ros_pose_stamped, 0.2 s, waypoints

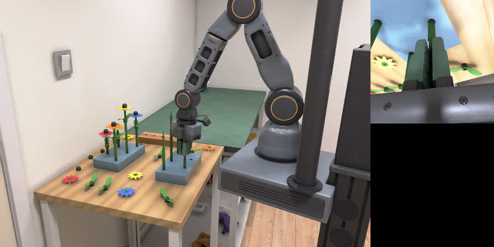R 362 100 103, 1 8 -100, -100 8 0, 6. Base. Camera -198 960 544, 52 -80 -31, -84 -55 1
pose: {position: {x: 0.3616, y: 0.0999, z: 0.1028}, orientation: {x: -0.677, y: 0.735, z: 0.025, w: 0.029}}
gripper: {position: 0.0058}
base: {forward: 0.0000, left: 0.0000, turn_left: 0.000}

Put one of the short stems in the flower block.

pose: {position: {x: 0.3616, y: 0.0999, z: 0.0972}, orientation: {x: -0.677, y: 0.735, z: 0.025, w: 0.030}}
gripper: {position: 0.0000}
base: {forward: 0.0001, left: 0.0000, turn_left: -0.001}
